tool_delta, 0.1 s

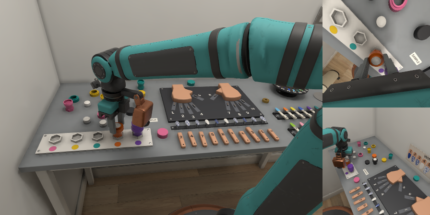R -129 468 528, 0 100 0, 38 0 92, 41. Camera 527, 3 59 81, 100 -5 0

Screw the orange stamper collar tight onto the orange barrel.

R500500501500500501490
